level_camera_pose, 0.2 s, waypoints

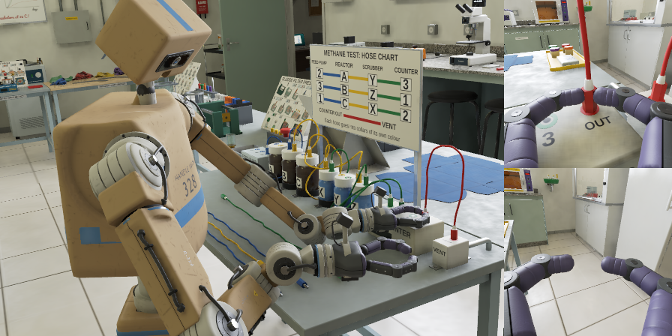R 261 445 906, 100 0 0, 0 0 -100, 26, tips 0 -22 130, 0 21 130. L 410 535 1319, 99 0 10, 10 0 -99, 7, tips 0 13 129, 0 -11 131. Base. Camera 629, -2 28 96, 100 7 0
R565611477600500500500500400026t500500500i500500500 L602634580599500510510500401007t500500500i500500500 B500500500

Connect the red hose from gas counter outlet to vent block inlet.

Rt500500499 L602633580599500510510501401000t500484488i500525480
